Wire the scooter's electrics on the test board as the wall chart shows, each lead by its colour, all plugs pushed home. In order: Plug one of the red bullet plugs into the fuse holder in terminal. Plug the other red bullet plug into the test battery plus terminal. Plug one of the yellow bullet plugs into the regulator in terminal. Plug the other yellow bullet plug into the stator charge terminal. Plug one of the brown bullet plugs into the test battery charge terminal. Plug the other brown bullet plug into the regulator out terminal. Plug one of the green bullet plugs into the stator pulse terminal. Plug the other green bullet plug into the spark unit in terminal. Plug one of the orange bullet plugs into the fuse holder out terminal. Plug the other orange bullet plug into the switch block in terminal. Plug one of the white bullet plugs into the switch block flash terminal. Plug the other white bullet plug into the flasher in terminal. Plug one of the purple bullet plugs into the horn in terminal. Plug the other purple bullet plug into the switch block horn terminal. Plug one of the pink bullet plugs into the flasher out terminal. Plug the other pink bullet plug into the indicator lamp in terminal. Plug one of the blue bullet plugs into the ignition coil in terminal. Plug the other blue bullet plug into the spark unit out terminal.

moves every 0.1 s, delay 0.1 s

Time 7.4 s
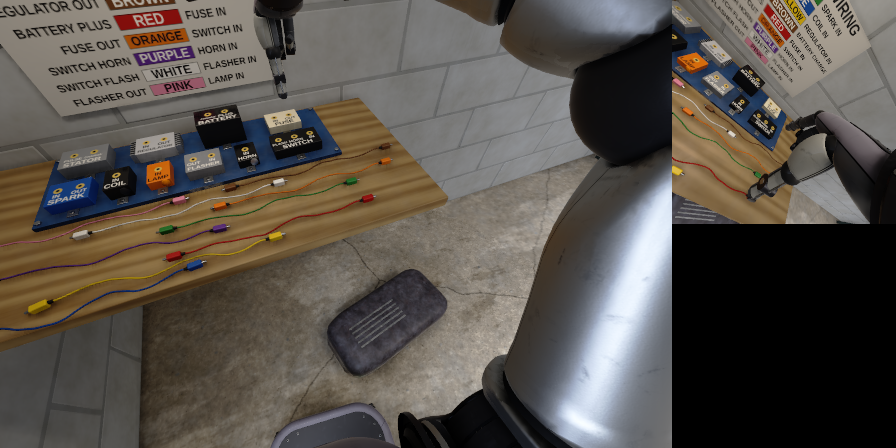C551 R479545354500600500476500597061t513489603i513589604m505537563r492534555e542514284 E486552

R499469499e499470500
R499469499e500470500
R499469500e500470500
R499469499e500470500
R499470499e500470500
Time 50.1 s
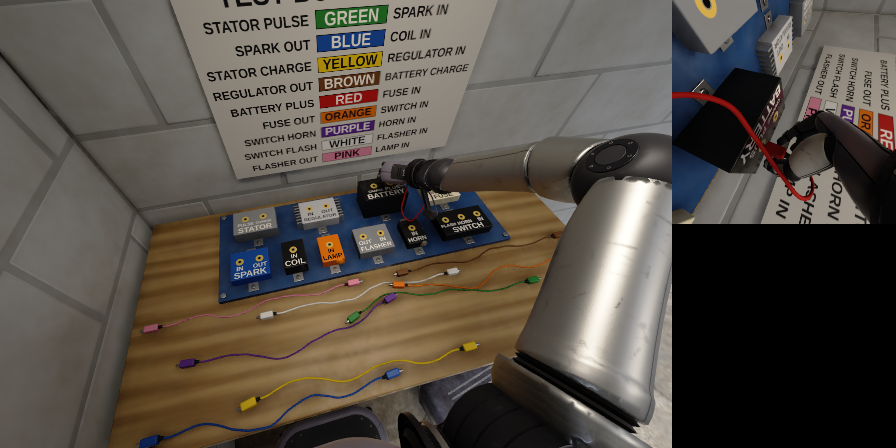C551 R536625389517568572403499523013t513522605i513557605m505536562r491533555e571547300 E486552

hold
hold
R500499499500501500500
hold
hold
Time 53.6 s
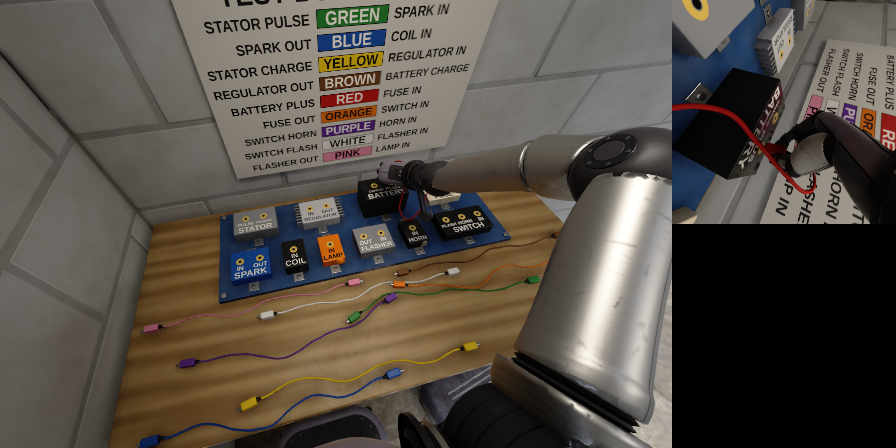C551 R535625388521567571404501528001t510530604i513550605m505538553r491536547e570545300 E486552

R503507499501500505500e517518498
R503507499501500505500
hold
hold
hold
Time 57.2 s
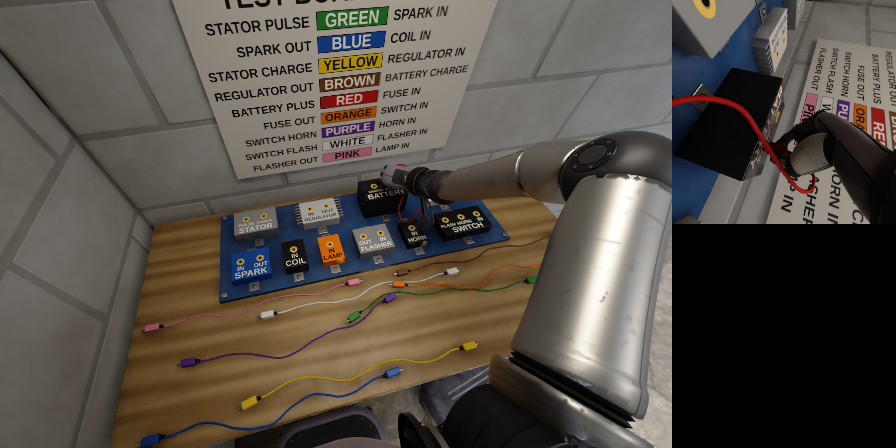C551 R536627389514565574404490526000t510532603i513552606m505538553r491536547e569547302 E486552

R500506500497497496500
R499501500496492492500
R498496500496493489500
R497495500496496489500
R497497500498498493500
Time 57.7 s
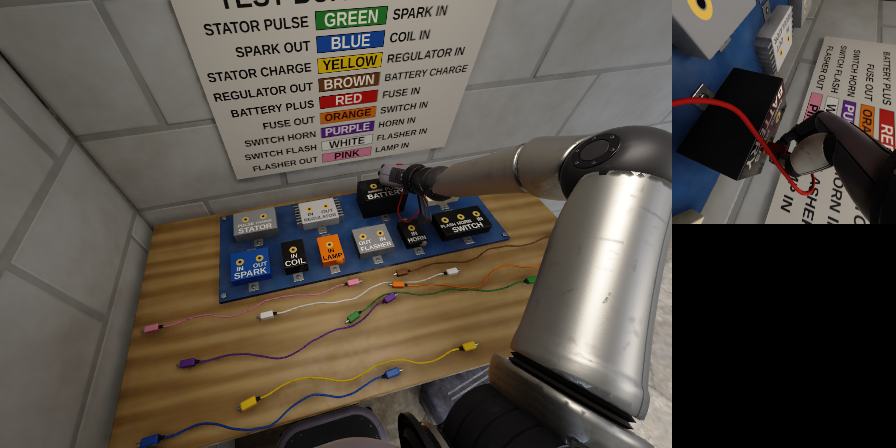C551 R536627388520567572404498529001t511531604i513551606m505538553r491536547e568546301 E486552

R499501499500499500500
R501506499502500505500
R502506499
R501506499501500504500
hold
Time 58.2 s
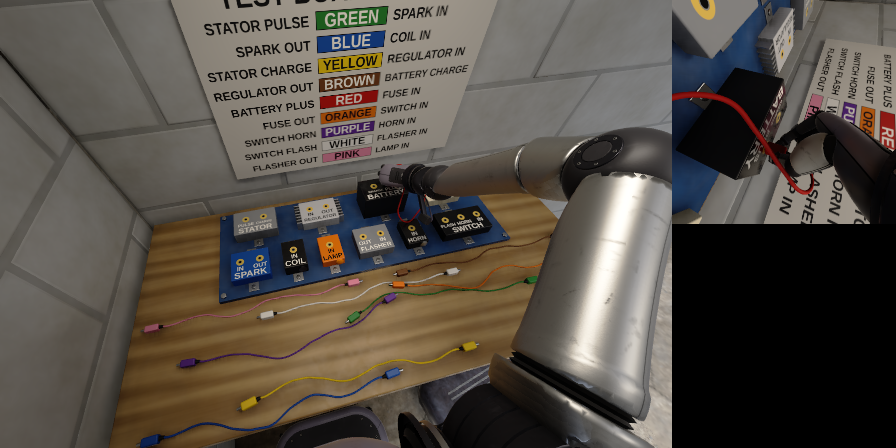C551 R536627389519566572404497527001t511531604i513550606m505538553r491536547e569546301 E486552

hold
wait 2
Rt505526488
Rt504518492i504479490m500500502r500500501
Rt503503498i501495497m500497504r500499504
Rt502491501i500506500m500499508r500499504
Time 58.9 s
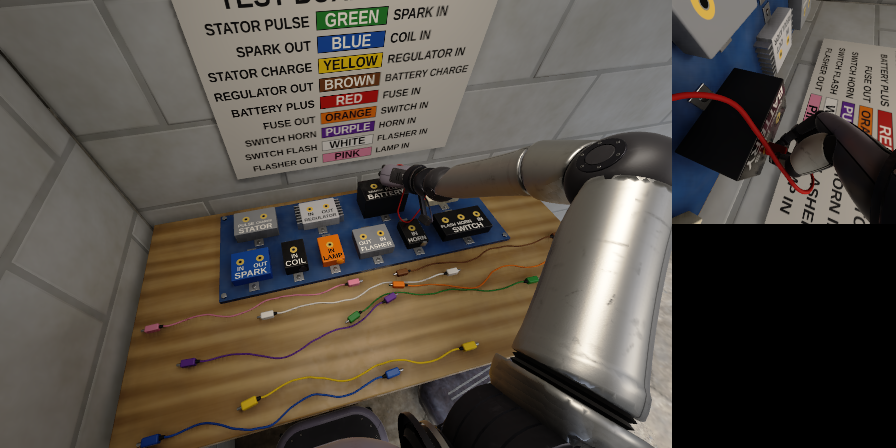C551 R536627389518566573404495527001t510530604i513551606m505537554r491536548e570547301 E486552

Rt502490501i499508500r500498506
R500501500t502490501i499508500r500499505
Rt501495501i500504500m500500502
Ri500501500
R499498499500500499500t500501500i500499500m500500501
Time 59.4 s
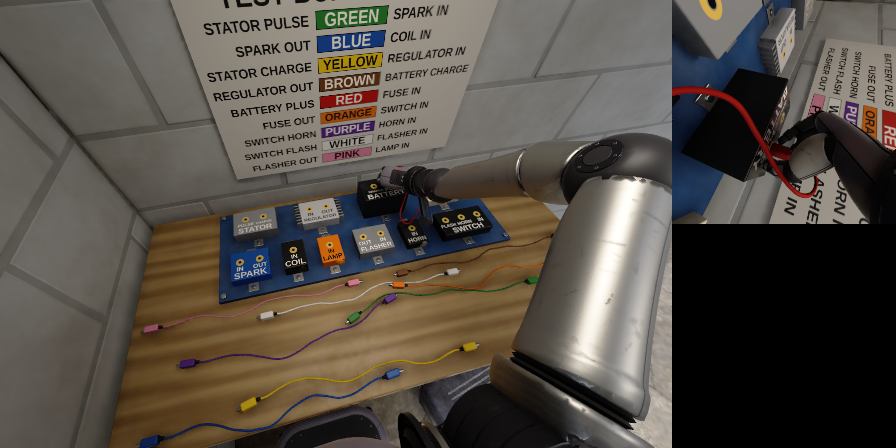C551 R536628388518567572404496527016t513519605i513559605m505536562r491534555e570547301 E486552

R498496499499500498500
R496492497499500496500
R493483488
R490474476
R487463463
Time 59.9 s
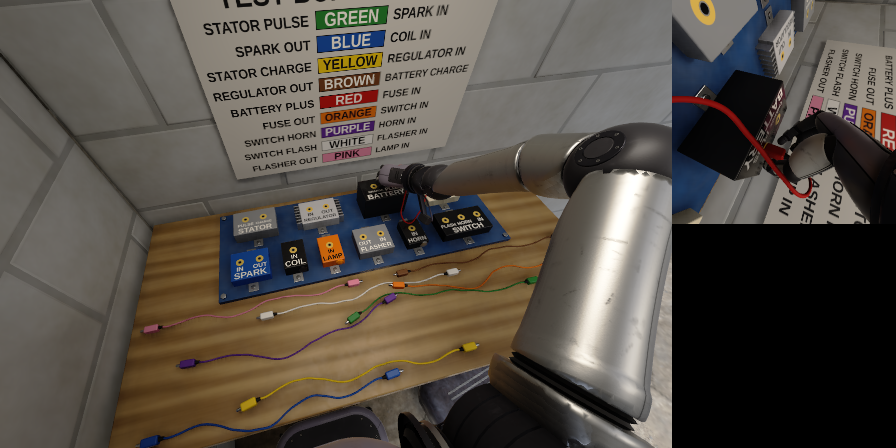C551 R535626387520567572404499527015t513520605i513559605m505536562r491534555e568544300 E486552

R487458456
R491467464
R495480477
hold
hold
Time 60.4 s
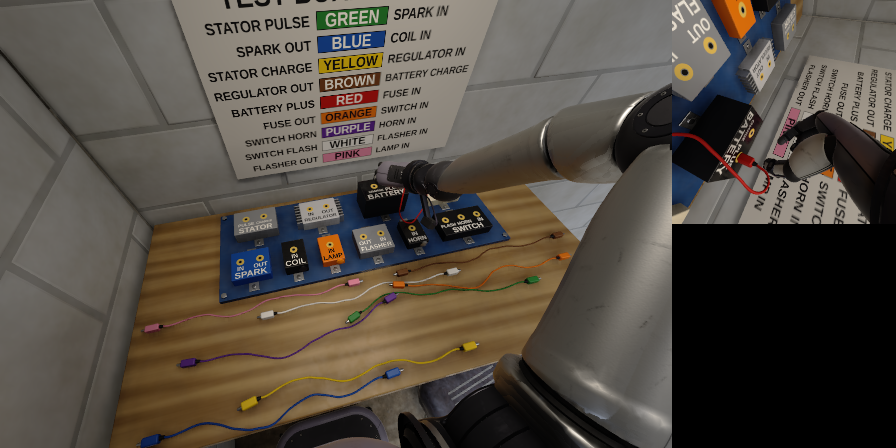C551 R532614375520567572404500527015t513520605i513559605m505536562r491534555e564529292 E486552

hold
hold
hold
hold
B497502500
B488508500
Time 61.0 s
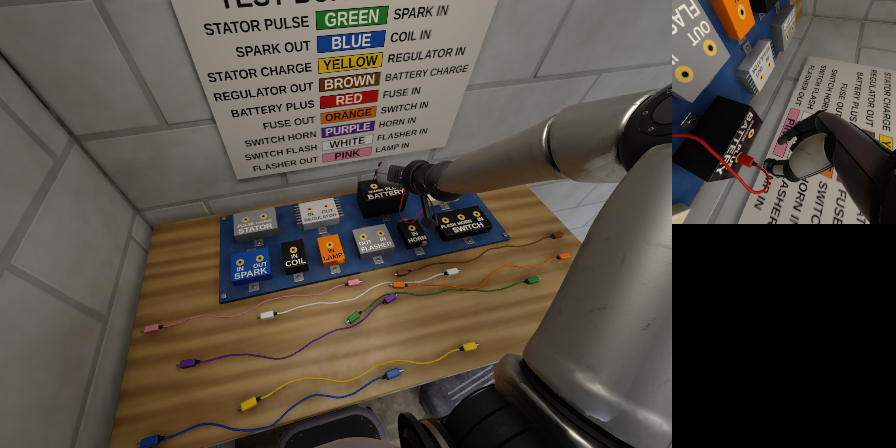C551 R532614374520567571404500528015t513520605i513559605m505536562r491534555e564528291 E486552

B476516500
B464525499
B456531499
B451534499
B451533500
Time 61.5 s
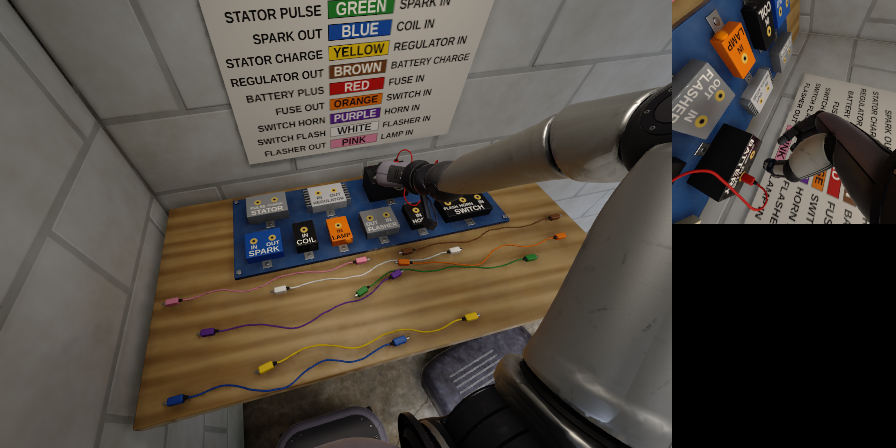C551 R531613374520567572404500527015t513520605i513559605m505536562r491534555e565527294 E486552

B454531500
B462526499
B472519499
B484511500
hold
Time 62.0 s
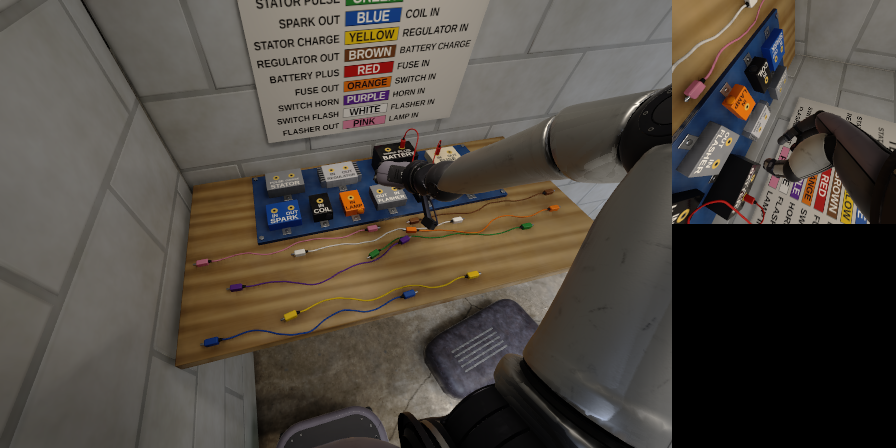C551 R532613375520567572404500528015t513520605i513559605m505536562r491534555e565528294 E486552

hold
hold
hold
hold
R504497491499508500500
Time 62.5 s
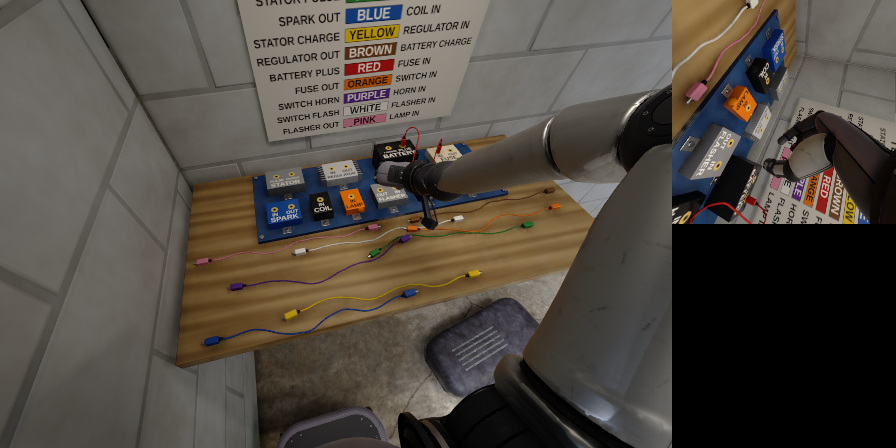C551 R532614374520567571404500528015t513520605i513559605m505536562r491534555e564528291 E486552

R513497486498516501500
R524499477497523501500
R533502469497526501500
R541506463497527501500
R546511460497527501500
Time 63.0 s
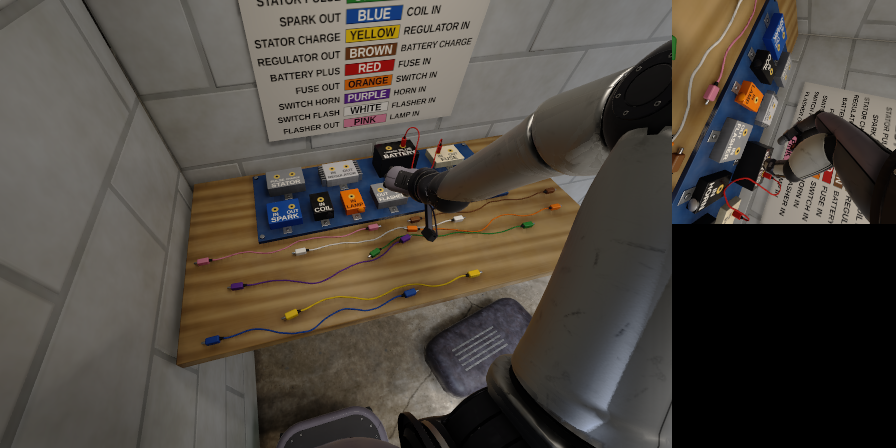C551 R539614367534570563412500548015t513520605i513559605m505536562r491534555e554521289 E486552

R548514459498527501500
R547516458498526502500
R547518458498526502500
R547519458497526502500
R547522458497525502500e507507507
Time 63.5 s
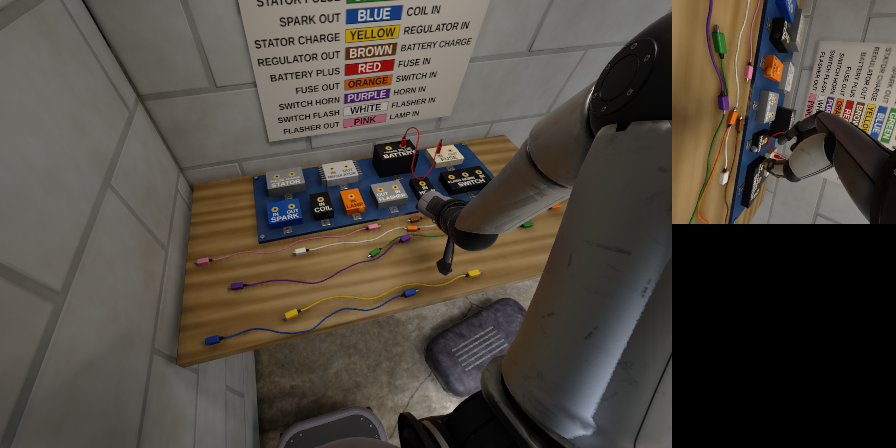C551 R558620351551573546435499576015t513520605i513559605m505536562r491534555e548518286 E486552

R546524459498525502500e512511510
R544527461498525502500e515515513
R540529464498524502500
R533531471499521502500
R524530478499516501500
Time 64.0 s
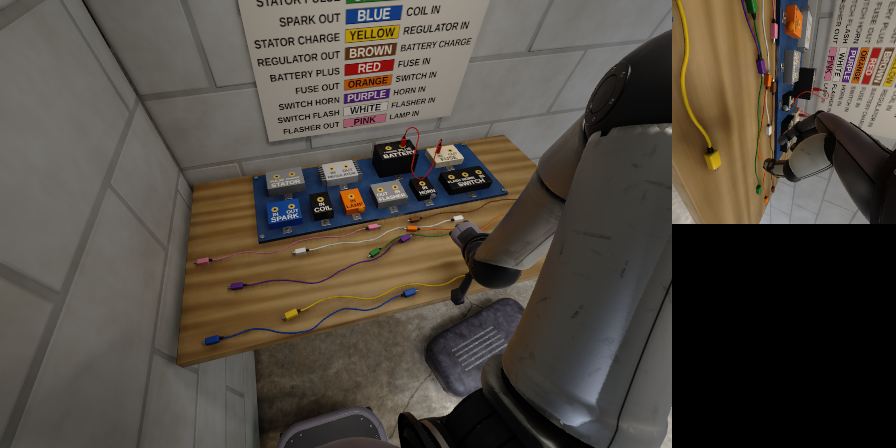C551 R576630335560576525463500593015t513520605i513559605m505536562r491534555e552522290 E486552

R514523487500511501500
R507513493
hold
hold
hold
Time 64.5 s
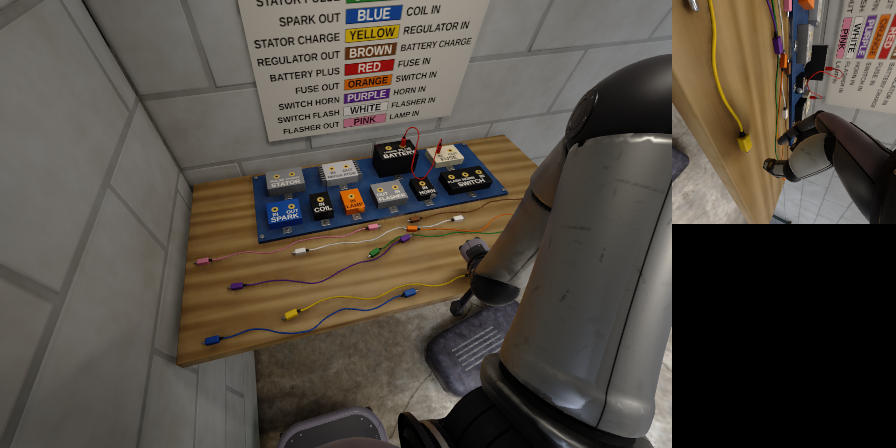C551 R581637330562577517474499597015t513520605i513559605m505536562r491534555e556529295 E486552

hold
R498511500499501500500
R498522500499502500500
R498529501
R499529501
R499525500
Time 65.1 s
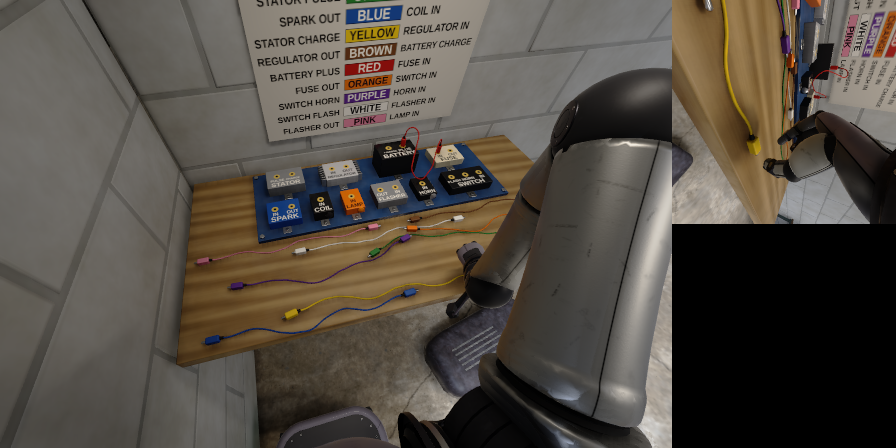C551 R581642331562577515476500597015t513520605i513559605m505536562r491534555e557533299 E486552

R499519499
R499512499
hold
hold
hold
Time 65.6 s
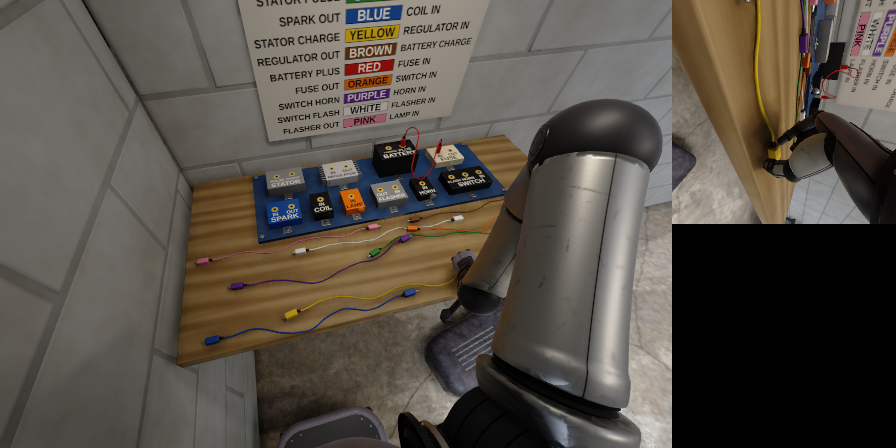C551 R581650331562577515476500597015t513520605i513559605m505536562r491534555e558541303 E486552

hold
Rt500504500i500496500
Rt500505500i500495500
Rt500505500i500495500
Rt500504500i501494500
Rt500504500i501494500
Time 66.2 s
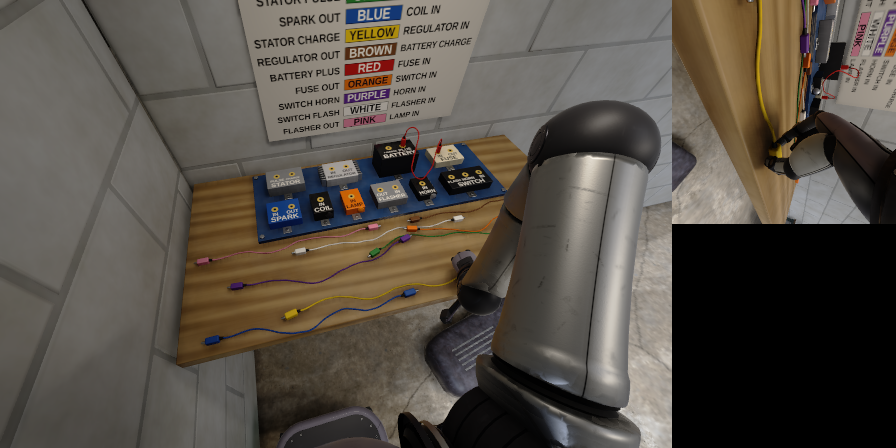C551 R581650331562577515476500597008t513525605i513554605m505536562r491534555e558541303 E486552

Rt500505500i501494500
Rt500502499i500497499
Rt501506497i501493497m500500499r500500499
Rt501511496i502489496m500500497r500500497
Rt501513496i502488496
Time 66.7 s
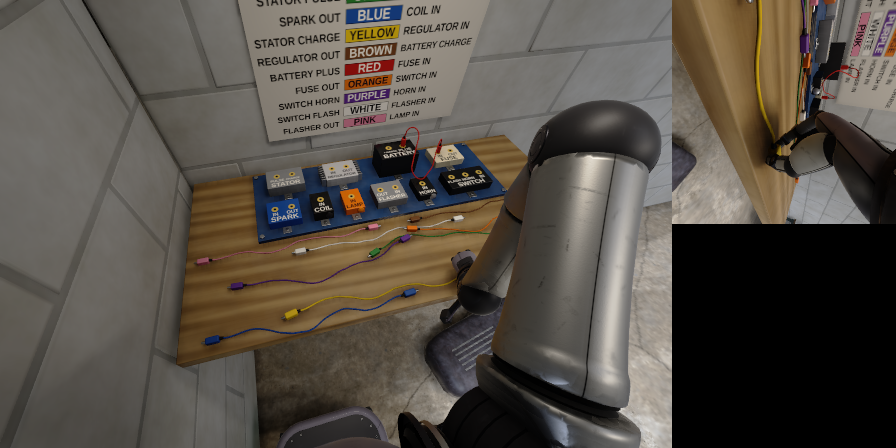C551 R581650331562577515476500597004t513527604i513550605m505537562r491534555e558541303 E486552

R499498499m500500497r500500498
R499494499m500500497r500500498
R499487499r500500498e500488493
R499478500i502488495m500500497r500500498e498479488
R499472500e495474484
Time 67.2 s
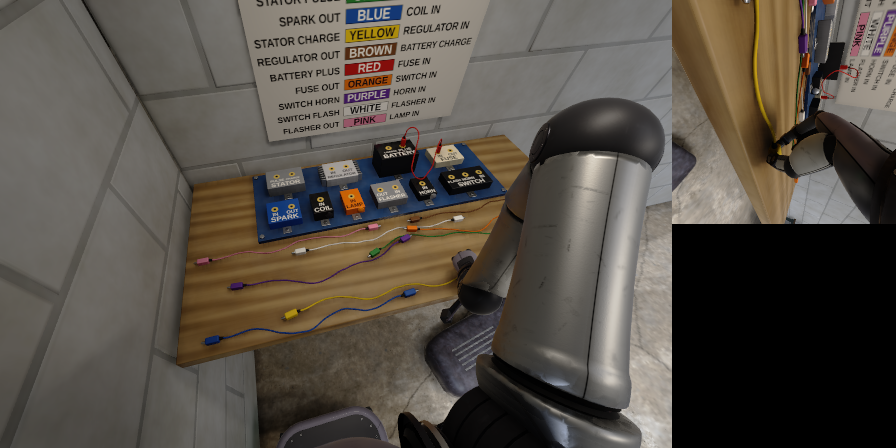C551 R581649331562577515476500597003t513528604i514550605m506537557r491534551e558539303 E486552

R499476499m500500497r500501498e495478487
Re496487492
hold
Rm500501498r500501498
hold
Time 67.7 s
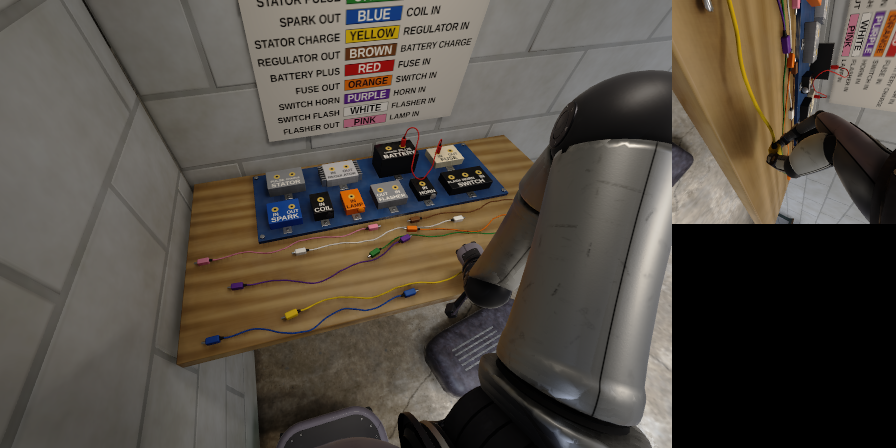C551 R581642331562577515476500597003t513528604i514549605m506537554r491535549e557532299 E486552

R499499500
R499497500
R499486500
R499472500
R499455500
R499443499e482453455
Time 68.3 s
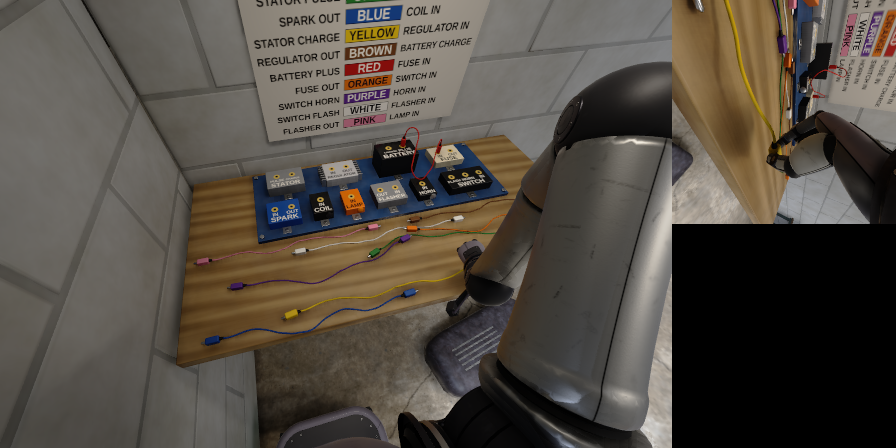C551 R581639331562577515476500597003t513528604i514549605m506538552r491536547e555529296 E486552

R499437499e479452447
R499439498e478457445
R499455498e482471458
Re489484475
hold
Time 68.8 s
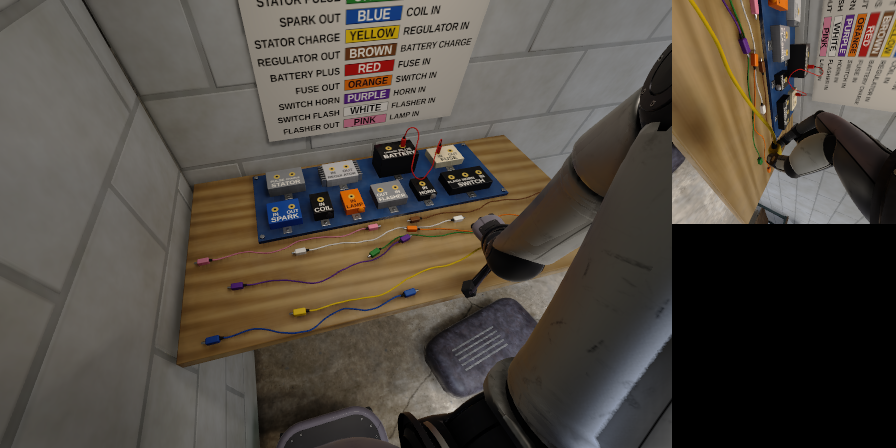C551 R581617331562577515476500597003t513528604i514549605m506538552r491536547e548513279 E486552

R500496500
hold
hold
Rt502512496i501489496r500501500
B501500500
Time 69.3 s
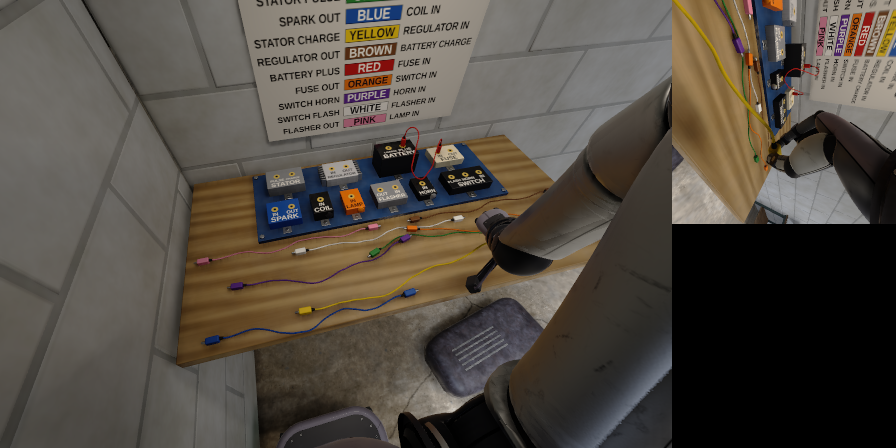C551 R581614331562577515476500597003t513528604i514549605m506538552r491536547e546511276 E486552

B509500500
B523500500
B539499500
B548499500
B549499500
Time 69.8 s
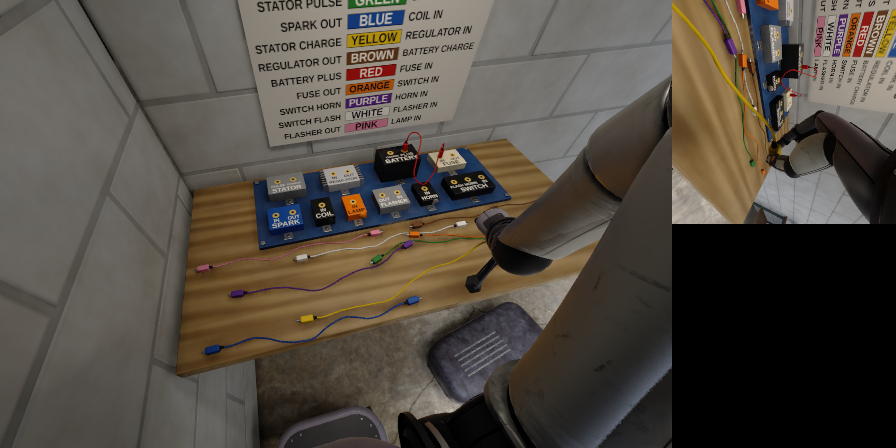C551 R580614331562577516476500597003t513528604i513549605m506538552r491537547e545511281 E486552

B540500500
B525500500
hold
hold
hold
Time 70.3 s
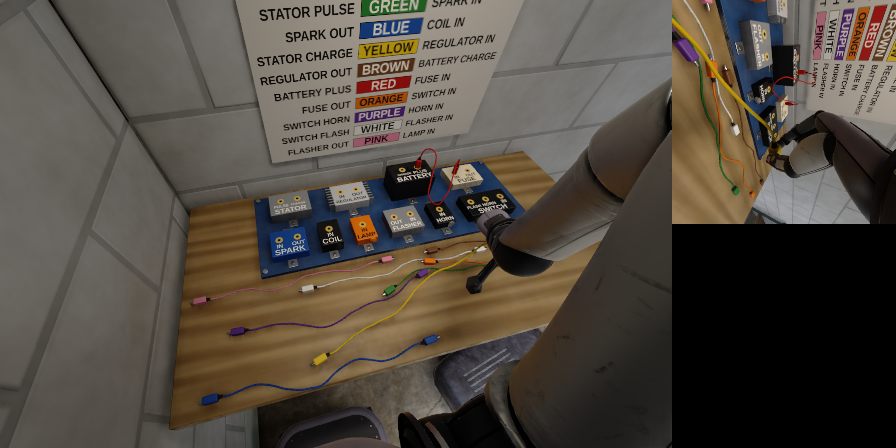C552 R581614330562577515476501597003t513528604i513549605m506538552r491537547e547511274 E486551

R499500501
hold
hold
hold
hold
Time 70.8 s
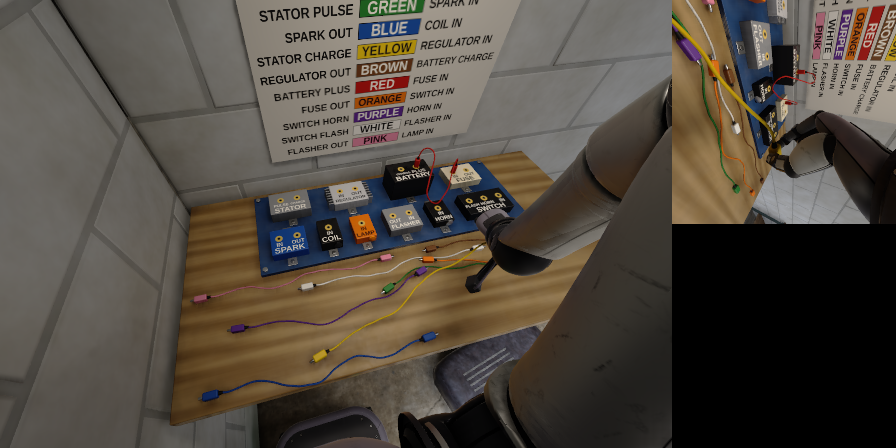C551 R581614331562577515476500597003t513528604i513549605m506538552r491537547e547511276 E486552

R494496505496503508500
R487493513491506516500
R477491523488509523500
R468492529487511526500
R460494535488512528500
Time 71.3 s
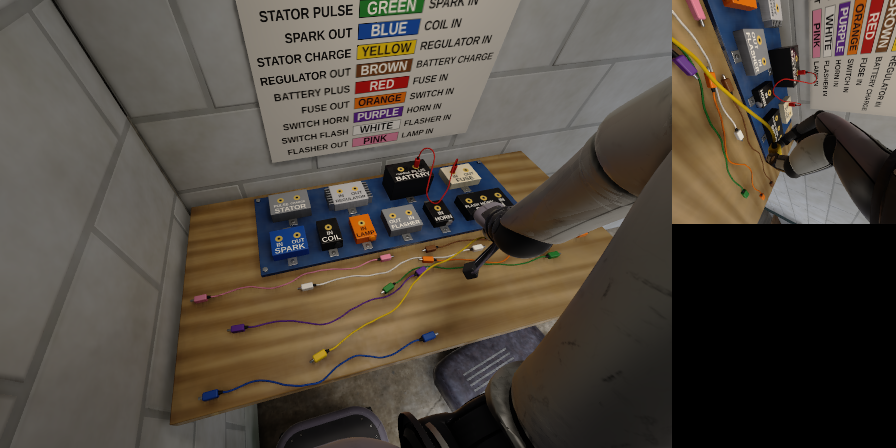C551 R578614334553585507481504598003t513528604i513549605m506538552r491537547e546510274 E486552

R455496539489512529500
R452498542491512529500
R451500543493513529500
R450502543495513528500
R449503543497513528500
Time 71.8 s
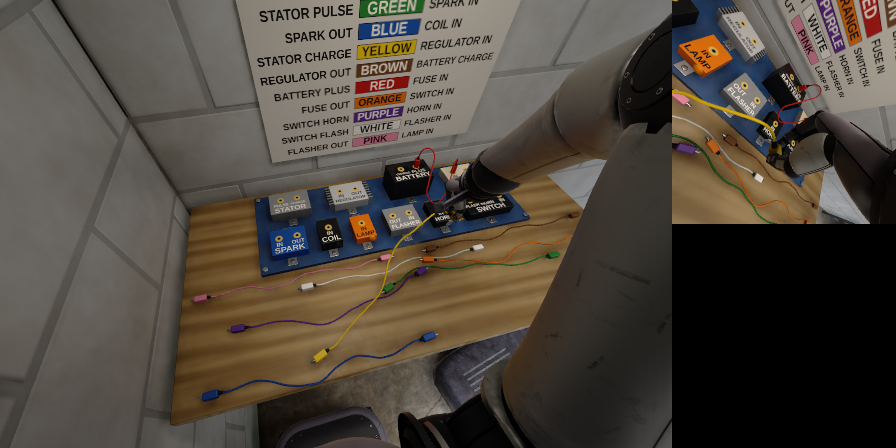C551 R561613348518598488494514599003t513528604i513549605m506538552r491537547e544513280 E486552

R448504543499513527500
R449505543501513528500
R449506543503513527500
R449507542505513527500
R450509542506513527500
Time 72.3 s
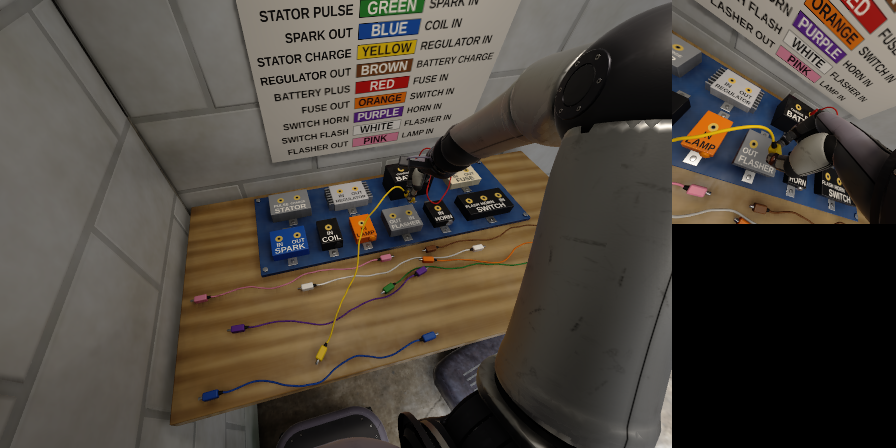C551 R540615365479597486505516599003t513528604i513549605m506538552r491537547e546521291 E486552

R449510541508512527500
R450512541510512526500
R451514539511512526500
R453516537512512526500
R457518535513512525500
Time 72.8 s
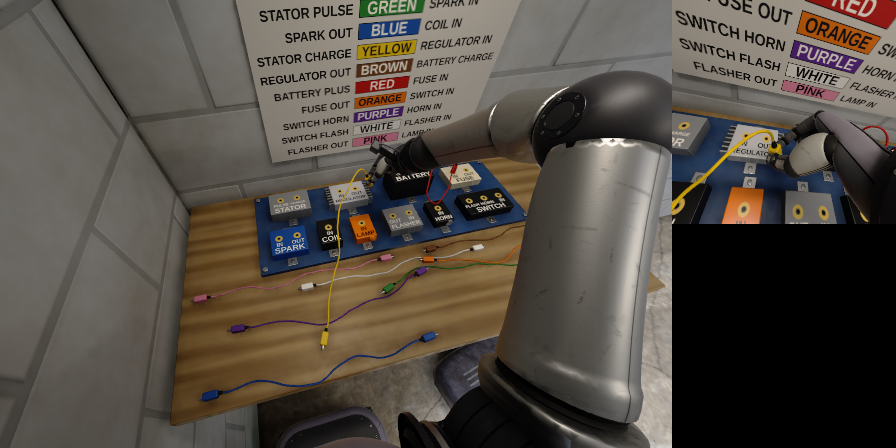C551 R518619381445584500516510598003t513528604i513549605m506538552r491537547e555535301 E486552

R466521530512511521500
R477521525510509516500
R489516516508507510500
R495509508505504505500
hold
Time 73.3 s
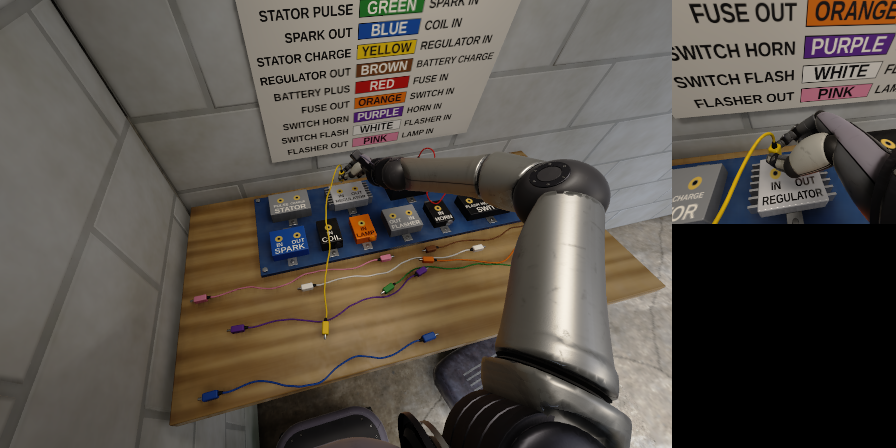C551 R504626392427566516525504597003t513528604i513549605m506538552r491537547e566562307 E486552

R499500500
hold
hold
R498507496502500499500
R497513494503500499500
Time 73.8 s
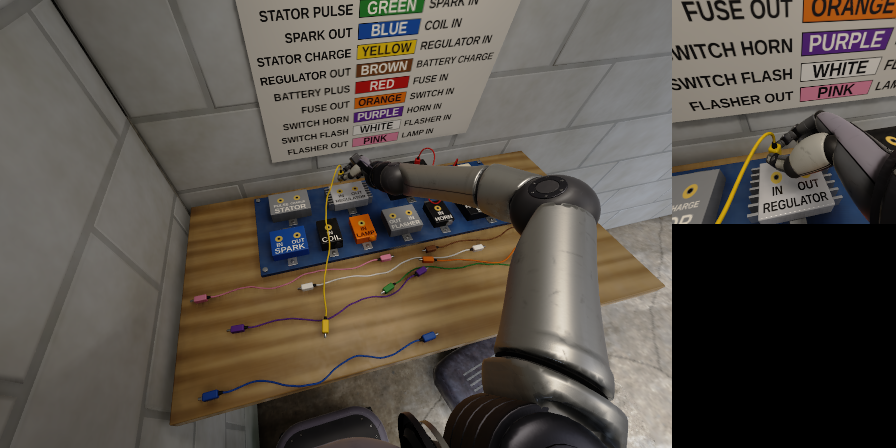C551 R504628394425563520528502596003t513528604i513549605m506538552r491537547e567566308 E486552

R498518494503500499500
R499517495
R499513497
R499510498
R499507499
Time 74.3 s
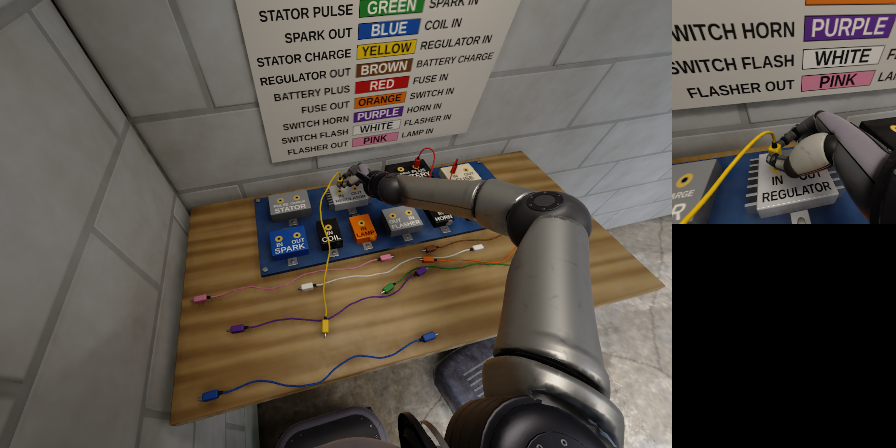C551 R503634393426564522528499596003t513528604i513549605m506538552r491537547e569573307 E486552

R499506499
R499504499
Rt500512496
hold
hold
